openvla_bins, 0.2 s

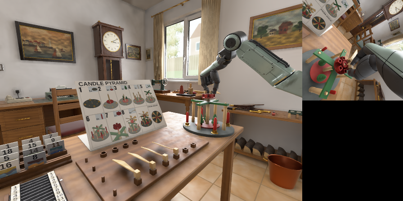R 326 -53 760, 26 90 35, -57 -15 81, 5, tips 19 40 149, 21 75 150, 8 54 76, -14 52 68. Camera 273, -1 -99 -16

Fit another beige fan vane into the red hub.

130 128 129 128 128 128 11 128 128 128 128 128 128 128 128 128 128 128 128
